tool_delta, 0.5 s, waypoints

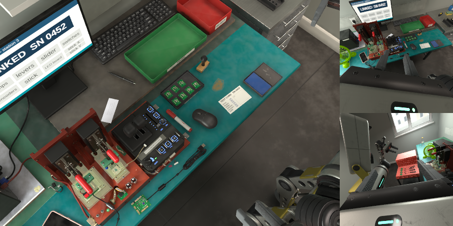R 409 624 515, -53 10 -84, -83 14 54, 110. L 172 717 101, -44 53 72, 90 27 35, 40. Camera 1997, 0 91 42, 100 0 0

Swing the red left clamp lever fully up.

R500500500 L469367625501476476497
